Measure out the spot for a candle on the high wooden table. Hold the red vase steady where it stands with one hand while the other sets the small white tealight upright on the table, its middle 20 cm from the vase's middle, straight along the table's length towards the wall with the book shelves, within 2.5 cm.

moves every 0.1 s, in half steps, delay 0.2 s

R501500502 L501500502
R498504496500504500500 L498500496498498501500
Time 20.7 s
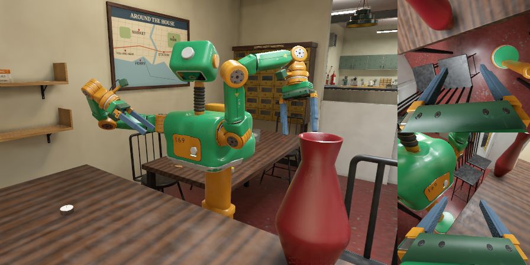C513 R458548472581556486486495401080e408547521 L573545447499593462430526567080e526502463

R494510485500512500497 L495498487497494503500
R488518472500522500500 L488494477494490507500
R481524460502532499500 L483492464491486510500
R475528456502538499500 L480490458489484511500
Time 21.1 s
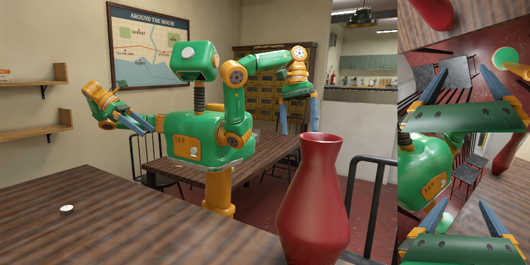C513 R457550470580556481480495402077e408547521 L572544445498592461428526565080e525502462

R471528456500538500500 L481488456489482511500
R466528460501538502500 L482486458488482512500
R462528462503538501496 L484484457488482512500
R459528465503540501500 L484484457488482512500
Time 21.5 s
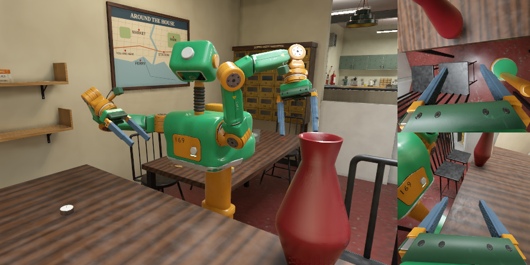C513 R452556460573556462456497410077e407550525 L568542436496589455419524554080e523503459

R456528469500540500500 L483484455488482512500e487504499
R452530473500538500500 L483482455488484512500e486500508
R446532475503538501500 L484480457488484512500e488498512
R443532478503538501500 L486480456488482512500e487502505
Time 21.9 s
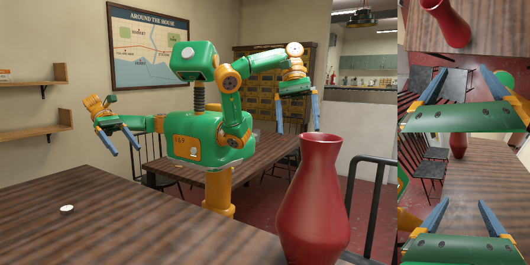C513 R443562453560557444433498426073e406552531 L564539426496585448411520541080e520505457

R442532481501540502496 L487482453488482512500
R442534486501540502500 L486482452488482512500
R441536488501538502500 L488482451488482512500
R438538492502538499500 L488484451488482512500
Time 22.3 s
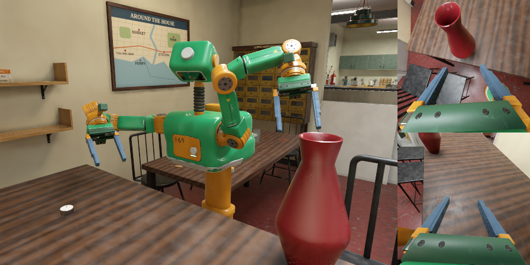C513 R430569448542558430415499447069e406554536 L561535416495581442405515528080e518505457

R434540493502538499500 L490486450488482512500
R433544496503538501500 L489486448488482512500
R431546497503540501496 L493490447488482512500
R437544494503536501500 L496496450487484510500
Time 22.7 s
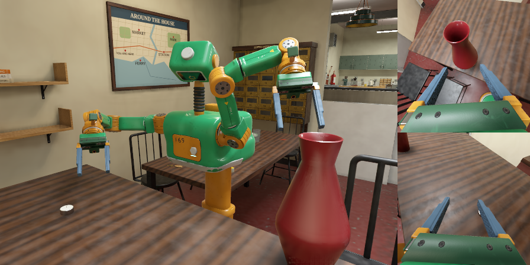C513 R417577446523559422404500472069e406555541 L558532406497576436401508514080e516508454

R447540492501532502500 L500502454489486509500
R457534492501526502500 L501506462492490508500
R469526494501520502500 L504506474493492505500
R483516496503512501500 L505506485494494502500
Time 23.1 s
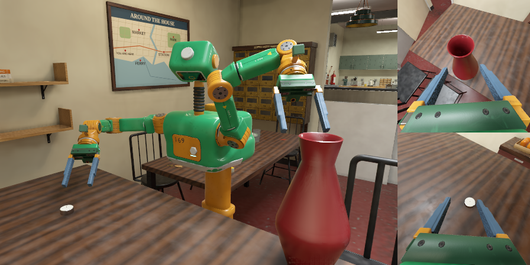C513 R404586444504559420400500496065e407557543 L557532395499572430400502503080e514510451

hold
R499500503
hold
hold
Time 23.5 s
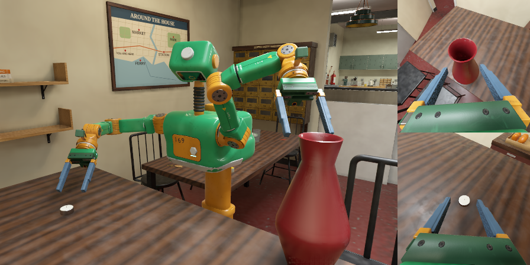C513 R401589443498560420400500503065e407558542 L557533392500570429400500500080e514512449

hold
hold
L503500503
hold
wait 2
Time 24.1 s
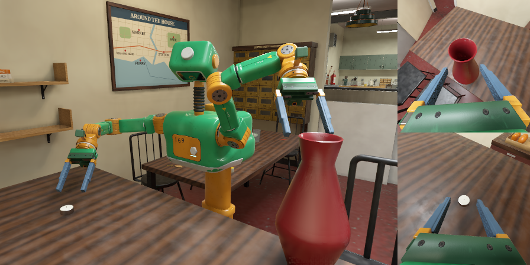C513 R401589443498561420400500503065e407558542 L557533392500570429400500500080e514512449

R500510496 L499510483501496502500
R499522487498500501496 L499522461501494502500
R499534477e499506481 L499536446498492501500
R499540472500502500496 L500546444498490501500
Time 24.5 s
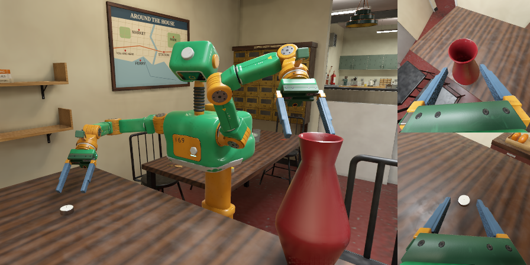C513 R401590442498560420400500503065e406559541 L557534390501570429400500498080e514512448

R499534477500502500500 L503548451498490501500
R500526485500500500496 L505540461498492501496
R501518491 L505528476498494501500
R502512495500500500497 L503518486
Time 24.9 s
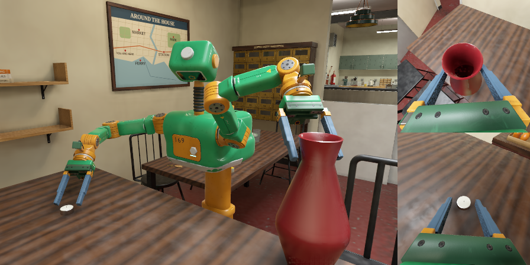C513 R400598437497560420400500503053e406561537 L557543378505570429400499492080e512518442

L502510495
hold
R501500502 L501500502
R501500502498500501496 L501500502499498498496
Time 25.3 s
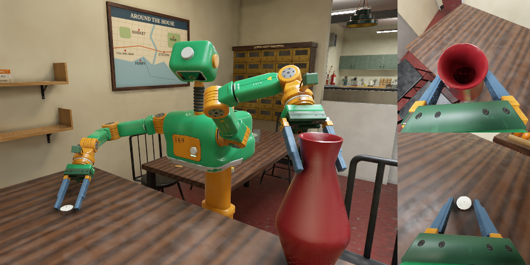C513 R400600435498560420400500503050e406562535 L558546375507570429400499490076e512521440

hold
R501500502500500500496 L501500502500500500496
hold
R502498504500500500496 L501500502500500500496
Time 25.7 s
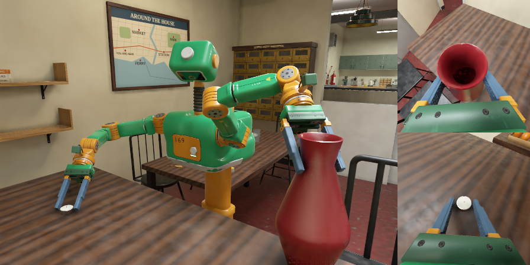C513 R400600435497560420400500503042e406562535 L558547375508569428401500489068e511521440

hold
R501500502500500500496
hold
hold
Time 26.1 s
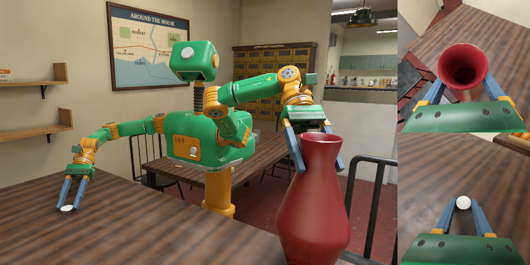C513 R400600435497560420400500503038e406562535 L558547375507570429401500489068e511521440

hold
R511484500500498500496
R524468496
R548462490500492500500
R570462486500488500500
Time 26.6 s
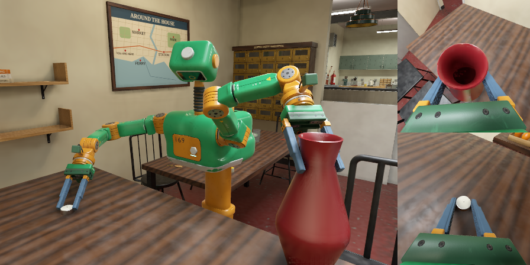C513 R401599435498560420400500503036e406562535 L558547375507570429401500489068e511521440

R589468480498484501500
R599474478497482499500
R604480478499482498500
R605484477499482498500
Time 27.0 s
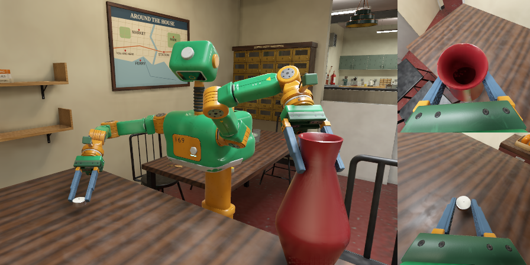C513 R414592432503560420400499496036e406560531 L558547375507570428401500489068e511521440

R607488476499480498500
R605492477499480498500e513496444
R605494477500480500500
R605496477500480500500
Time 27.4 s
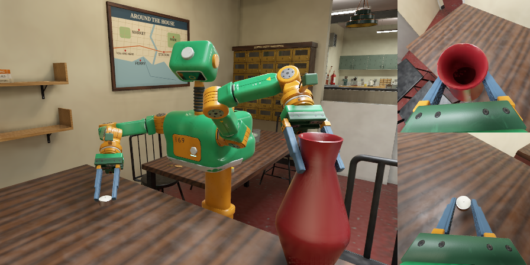C513 R433588427512560421401500485036e408560521 L558547375507570429401500489068e511521440

R606498479499482498500
R606500479499482498500
R606502479499480498500
R604502478499480498500
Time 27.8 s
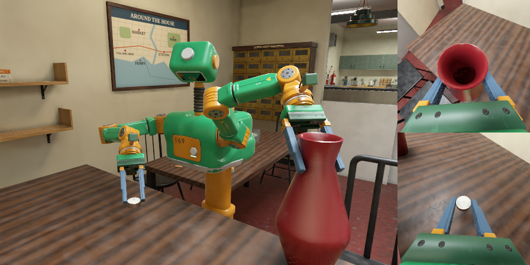C513 R458587421523560424404499471036e413559507 L558547375507570429401500489068e511521440

R604506478499482498500
R604508480499482498500
R604512480497482499500e560502453
R604514480497482499500
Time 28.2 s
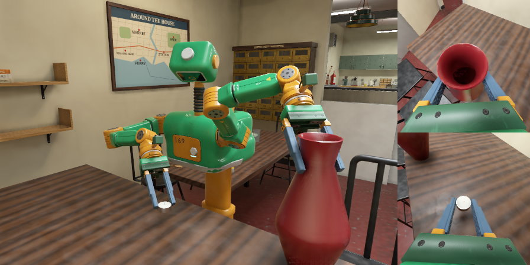C513 R479588416533561428409500458036e423560494 L558547375507570429401500489068e511521440

R603518480499482498500
R598522480499482498500
R586526483499484498500
R571528487497488499500
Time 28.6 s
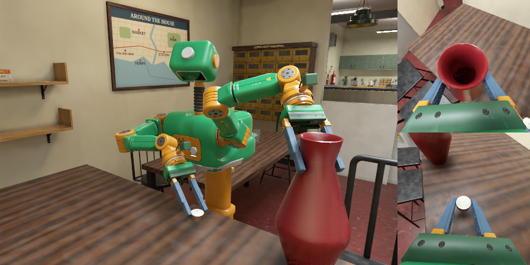C513 R501591411542561432415500447036e437560485 L558547375507570429401500489068e511521440

R549528492497492499500
R529526496499494498500
R513522501
R505516502
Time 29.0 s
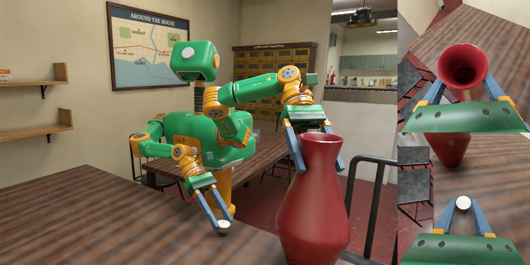C513 R517597408548560436420500440036e450563481 L558547375507570429401500489068e511521440

R501508502
hold
hold
R499504503501500502520
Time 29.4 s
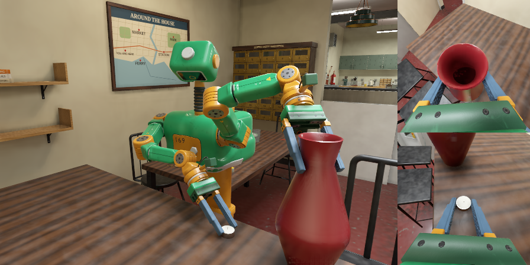C513 R519600408549560437421500438036e452565481 L558547375507570429401500489068e511521440

hold
R501500502500500500500
hold
R498492505500500500508
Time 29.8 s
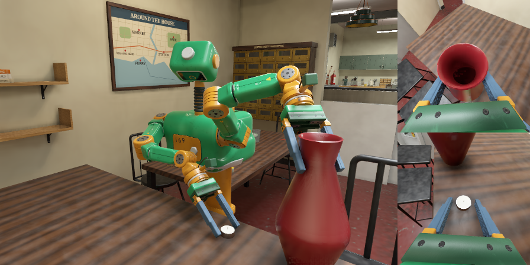C513 R518601407549560437421500438056e452565481 L558547375507570429401500489068e511521440

R492482512
R485466521
R476448532
R473434538 L502500504500500500512
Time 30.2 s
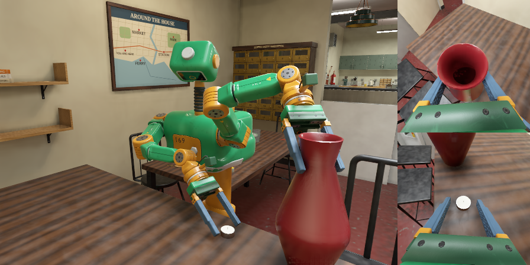C513 R518599408549560437421500438064e451564481 L558547375507570429401500489068e511521440

R471430540
R474436537
R478446531
R486464523 L498492510
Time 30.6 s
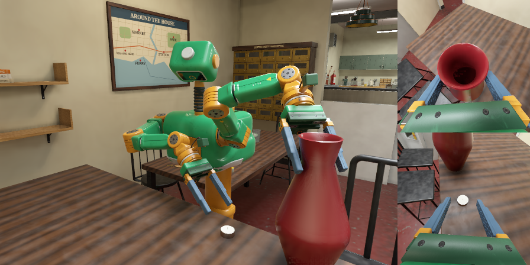C513 R513588414549560437421500439064e442558483 L558547375507570429401500489079e511521440

R493484514 L496484517
L496470532500502500500
L495454550
L495444561500502500500
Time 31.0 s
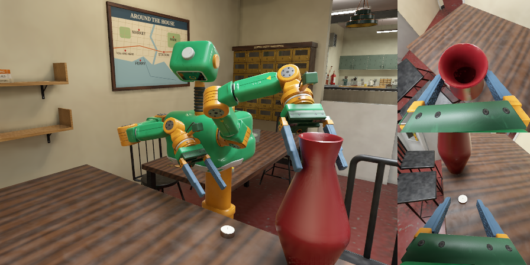C513 R509578419549560437421500438064e438554484 L558545376507570429401500489080e511520441

R500498504 L495440565500502500500
L494438568500504500500
L495438565
L496446558502502499500
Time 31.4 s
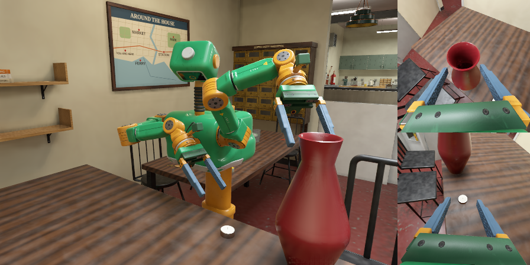C513 R510578419549560437421500438064e438554484 L557536385506569428400500491080e510515447

L497456549502502499500
L498470536
L499484518
hold
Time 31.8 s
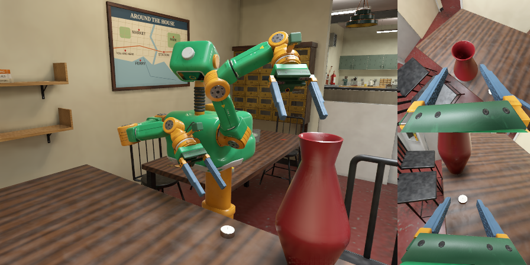C513 R509578419549560437421500438064e438554484 L556523399505569428400500493080e512509454

R499500503 L501500502
hold
hold
hold
